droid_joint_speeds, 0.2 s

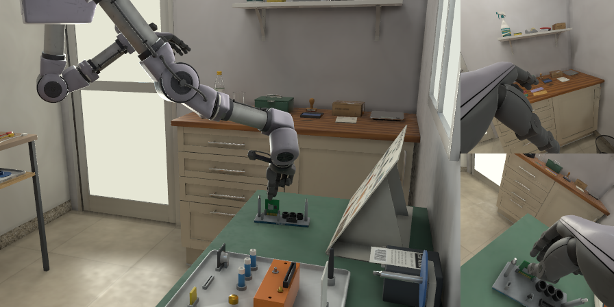R joints 29 6 43 52 -62 -75, 530 -195 78, -7 18 -98, 59 80 10, 11, tips 15 34 124, 22 60 125, 5 60 126, -11 40 66, -27 38 59. L joints -15 9 140 -18 -62 56, 437 333 452, 62 -12 -77, -64 -65 -41, 96, tips 15 13 123, 26 -106 124, 5 -107 125, -16 -106 122, -40 -102 103. Torso joints 712. Base. Camera -118 -1329 550, 40 88 -26, 91 -41 -1

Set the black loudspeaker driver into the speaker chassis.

[-0.61, -0.07, 1.37, -0.71, -0.32, 1.22, 0.82, 0.000, -0.019, 0.000, 0.000, 0.018, 0.000, 0.000, 0.013, 0.000, 0.000, 0.000, 0.000, 0.000, 0.000, 0.000, -0.03, 0.02, 0.01, 0.00, 0.00, 0.02, 0.00, 0.000, 0.000, 0.000, 0.000, 0.000, 0.000, 0.000, 0.000, 0.000, 0.000, 0.000, 0.000, 0.000, 0.000, 0.000, 0.000, 0.000, 0.000, 0.00]
